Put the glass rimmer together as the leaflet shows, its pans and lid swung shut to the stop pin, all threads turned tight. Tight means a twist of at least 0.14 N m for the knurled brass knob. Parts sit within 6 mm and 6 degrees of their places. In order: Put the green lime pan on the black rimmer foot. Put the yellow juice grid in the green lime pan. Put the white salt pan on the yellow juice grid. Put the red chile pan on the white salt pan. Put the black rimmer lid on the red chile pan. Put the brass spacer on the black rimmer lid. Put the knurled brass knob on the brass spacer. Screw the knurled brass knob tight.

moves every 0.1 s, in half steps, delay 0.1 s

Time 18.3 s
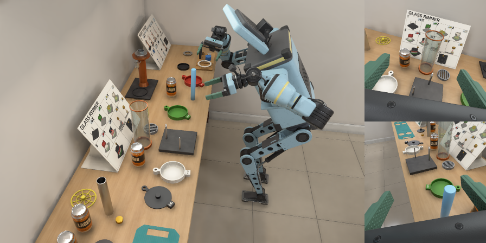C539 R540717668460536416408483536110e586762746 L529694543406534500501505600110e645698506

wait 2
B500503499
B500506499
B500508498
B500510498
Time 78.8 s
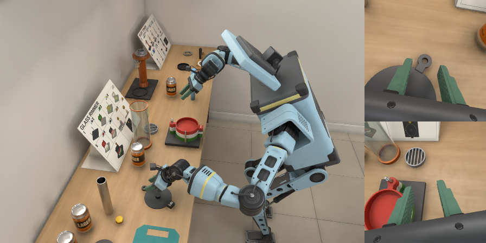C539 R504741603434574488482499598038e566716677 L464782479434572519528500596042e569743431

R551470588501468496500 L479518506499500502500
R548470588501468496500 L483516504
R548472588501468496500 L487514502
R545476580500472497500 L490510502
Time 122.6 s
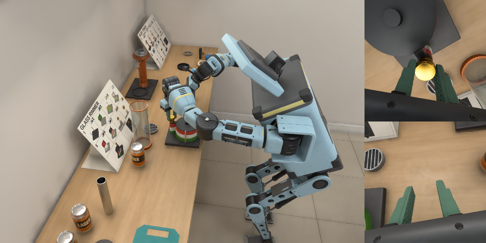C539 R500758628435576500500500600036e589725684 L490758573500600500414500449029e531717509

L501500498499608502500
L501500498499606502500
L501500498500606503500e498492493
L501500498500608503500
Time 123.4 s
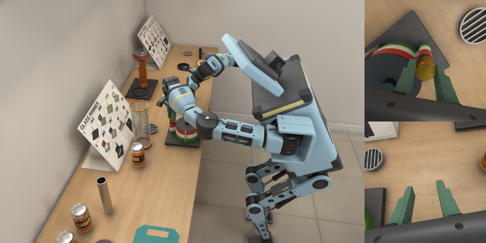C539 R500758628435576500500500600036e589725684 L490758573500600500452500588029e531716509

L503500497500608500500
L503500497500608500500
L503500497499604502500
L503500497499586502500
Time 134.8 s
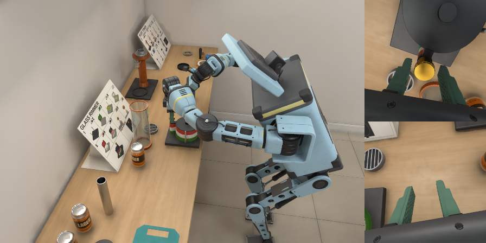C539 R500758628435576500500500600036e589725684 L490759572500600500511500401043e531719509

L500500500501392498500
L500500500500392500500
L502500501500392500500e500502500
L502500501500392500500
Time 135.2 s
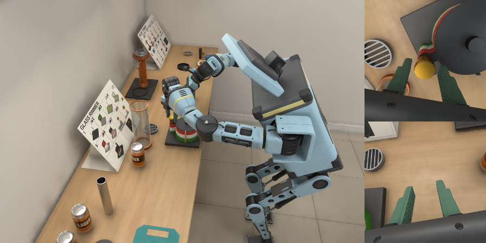C539 R500758628435576500500500600036e589725684 L490758572500600500579500439043e531721510

L500498500501406498500
L500502500501426498500
L500500500500452500500
L500500500500480500500
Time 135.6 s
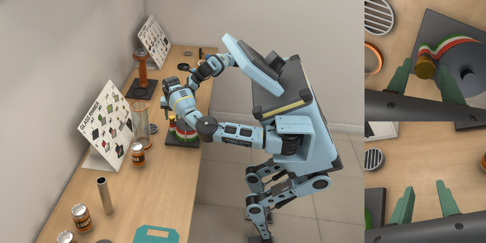C539 R500758628435576500500500600036e589725684 L490759572500600500600500503043e531722510

L500500500500496500500
hold
L500500500500500500460
L500500500500500500460
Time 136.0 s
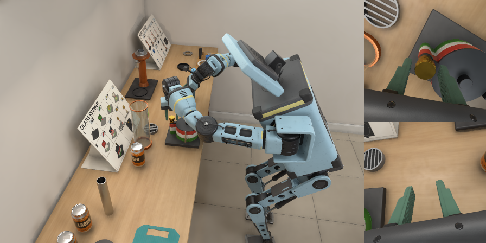C539 R500758628435576500500500600036e589725684 L490759572500600500599500513043e531722510

L500500500500500500460
L500500500500500500469
hold
hold
L500500500500512500500
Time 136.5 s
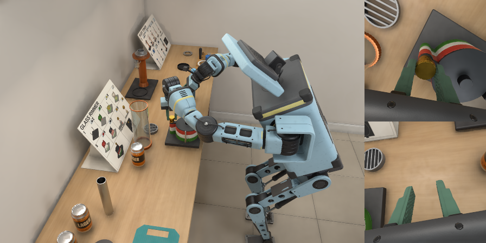C539 R500758628435576500500500600036e589725684 L490759572500600500599500513030e531722510

L500500500500534500500
L500500500500562500500
L502500501499588502500e498488496
L502500501499602502500
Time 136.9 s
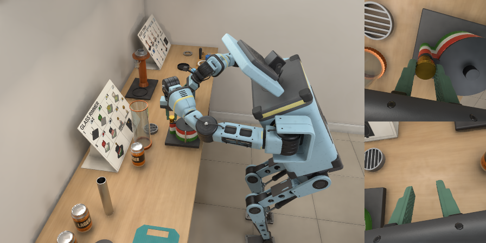C539 R500758628435576500500500600036e589725684 L490759572500600500598500479029e531722510

L503500500499606502500
L503500500499608502500
L503500500499610502500
L503500500500608500500e498490499
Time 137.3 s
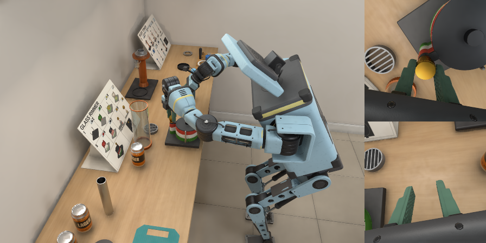C539 R500758628435576500500500600036e589725684 L489759572500600500554500416029e531720510

L503500500500608500500
L504500498500608500500
L504500498499608502500
L504500498499608502500
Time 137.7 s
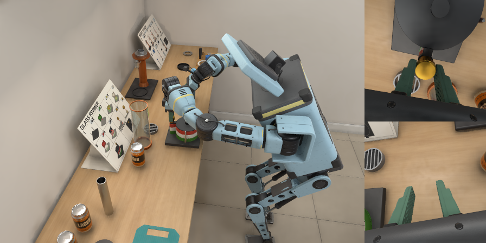C539 R500758629435576500500500600036e589725684 L489759573500600500476500403029e531718509

L504500498500608500500e498490496
L504500495498608499500
L504500495497608500500
L504500495499608502500
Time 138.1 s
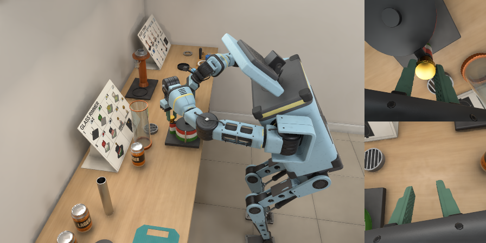C539 R500758629435576500500500600036e589725684 L489759573500600500413500450029e531717509

L503500497499608502500
L501500496499608502500
L501500496499608502500e498490496
L501500496497608503500
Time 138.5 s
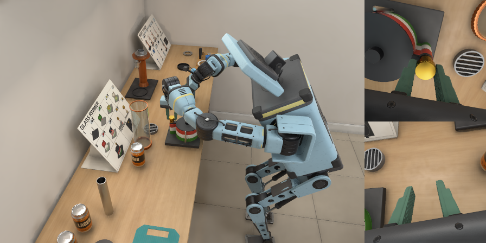C539 R500758628435576500500500600036e589725684 L490759573500600501404500528029e531717509

L501500496497608503500
L501500496499608502500
L501500496500608503500
L500500497500608503500e499496492
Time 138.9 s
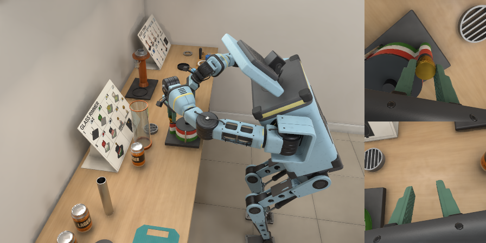C539 R500758628435576500500500600036e589725684 L490759573500600500454500589029e531716509

L500500497500608503500
L500500497499608502500
L500500497499608502500
L500500497500596500500e500496497
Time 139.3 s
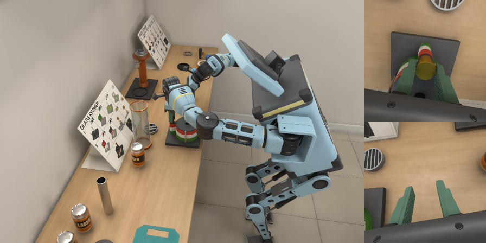C539 R500758628435576500500500600036e589725684 L490759572500600500532500595029e531715508

L501500498500574500500
L501500498499546502500
L501500498500520500500
L501500498500506500500
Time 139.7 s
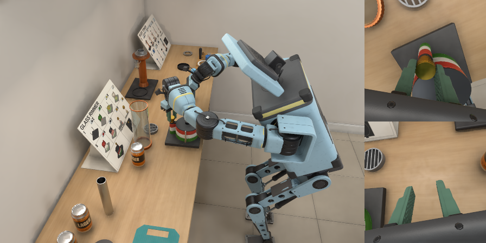C539 R500758628435576500500500600036e589725684 L490759572500600500572500569029e531715508

hold
hold
L501500498500498500514
hold
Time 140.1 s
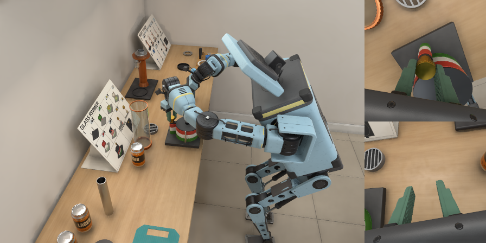C539 R500758628435576500500500600036e589725684 L490759572500600500573500568029e531715508

hold
hold
L499500502500488500500
L500500500500468500500
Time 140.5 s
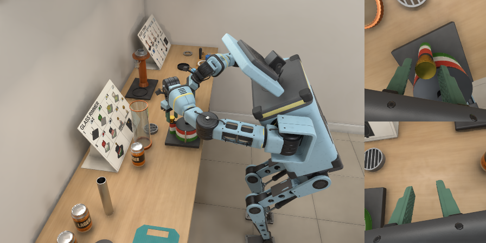C539 R500758628435576500500500600036e589725684 L490759572500600500572500570043e531715508

L500500500500440500500
L500500500500412500500e499496502
L502500501500398500500
L500498500501392498500
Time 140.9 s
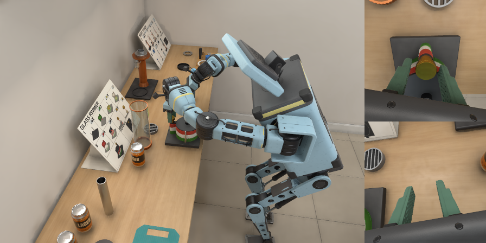C539 R500758628435576500500500600036e589725684 L490759572500600500528500596043e531715508

L500500500501392498500
L500500500501392498500e499500502
L500500500498392499500
L498500499498392499500
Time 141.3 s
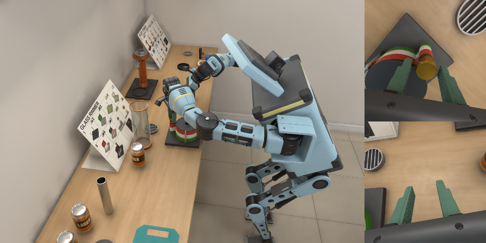C539 R500758628435576500500500600036e589725684 L490759572500600500450500587043e531716508

L500500500501392498500
L500500500501392498500e500500497
L500500500500392500500
L500500500500392500500
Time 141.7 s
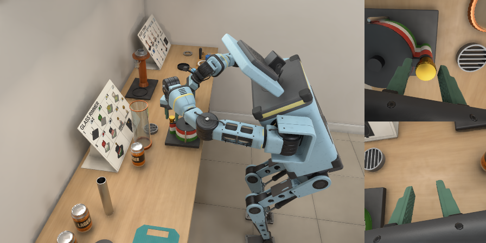C539 R500758628435576500500500600036e589725684 L490759572500600500403500524043e531716508

L502500501501392498500
L500502500500392497500
L500500500500392497500e503498500
L500500500500392500500
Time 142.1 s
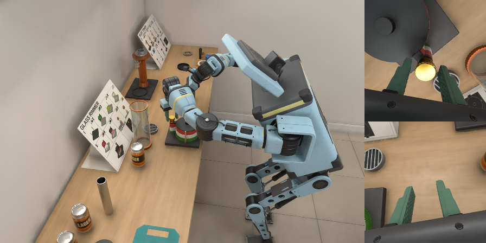C539 R500758628435576500500500600036e589725684 L490759572500600500415500447043e531718509

L498498499500392500500
L500500500501392498500
L500500500501392498500
L500502500501392498500
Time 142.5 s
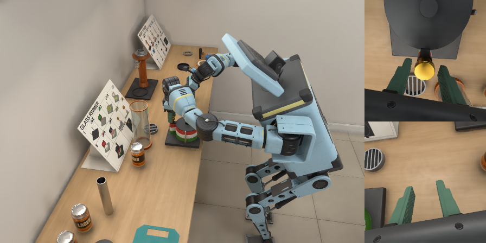C539 R500758628435576500500500600036e589725684 L490759572500600500480500402043e531718509

L500502500500392500500e500502500
L500500500500392500500
L500498500501392498500
L500500500501392498500
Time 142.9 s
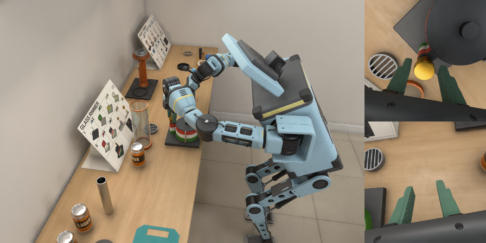C539 R500758628435576500500500600036e589725684 L490759572500600500557500418043e531719509

L500500500500392500500e500502500
L500500500501392498500
L500500500501404498500
L500502500500426500500
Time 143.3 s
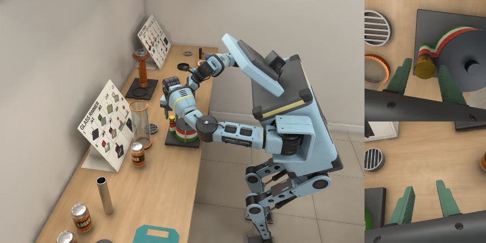C539 R500758628435576500500500600036e589725684 L490759572500600501599500484043e531720509

L500500500500452500500
hold
L500500500500496500500
hold
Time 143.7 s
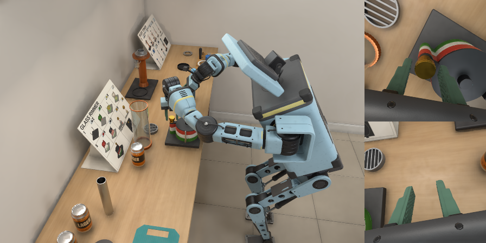C539 R500758628435576500500500600036e589725684 L490759572500600500599500513043e531722510

L500500500500500500460
L500500500500500500460
L500500500500500500460
L502500501500500500469
hold
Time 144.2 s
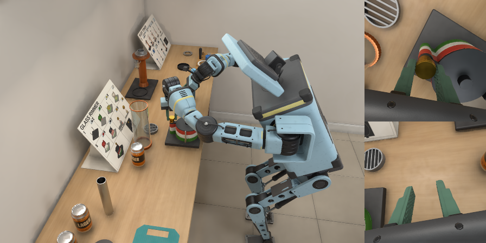C539 R500758628435576500500500600036e589725684 L490759572500600500599500513030e531722510

hold
L502500501500512500500
L502500501500534500500
L502500501500562500500
L503500500500588500500
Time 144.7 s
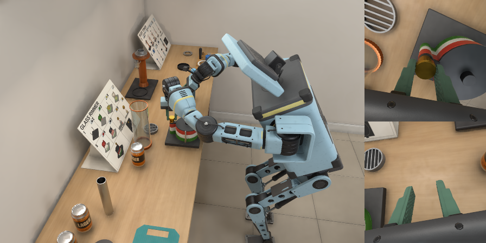C539 R500758628435576500500500600036e589725684 L490759572500600500600500496030e531722510

L503500500499604502500e497488497
L503500500499610502500
L503500500500610500500
L503500500500608500500
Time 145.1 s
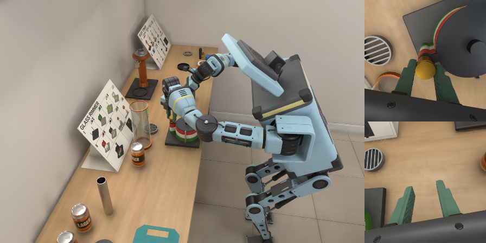C539 R500758628435576500500500600036e589725684 L489759572500600500570500429029e531720509

L504500498499610502500
L504500498499610502500e497490497
L504500498500610500500
L504500498500608500500
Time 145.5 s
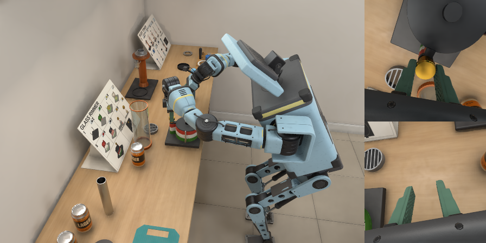C539 R500758628435576500500500600036e589725684 L489759573500600500497500400029e531719509

L505500497499610502500
L505500497497610500500
L504500495497610500500e498490499
L504500495497610500500
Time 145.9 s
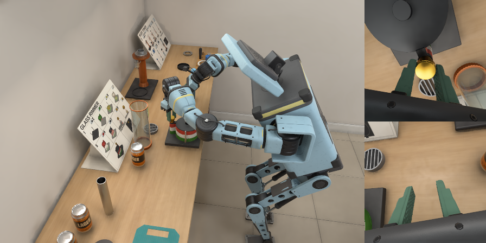C539 R500758628435576500500500600036e589725684 L489759573500600500426500433029e531718509

L504500495497608500500
L504500495497608500500
L502500494499608502500e497492497
L502500494499610502500
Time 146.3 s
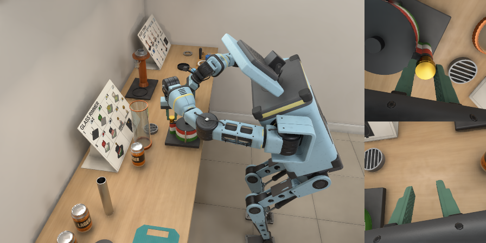C539 R500758628435576500500500600036e589725684 L490759573500600501400500507029e531717509

L501500496497610503500
L501500496497608503500
L501500496500608503500
L501500496500608503500e496492492
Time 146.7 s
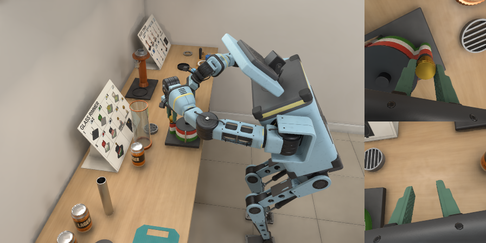C539 R500758628435576500500500600036e589725684 L490759573500600500436500577029e531716509

L500500497499610502500
L500500497499610502500
L500500497500610503500
L500500497500608500500
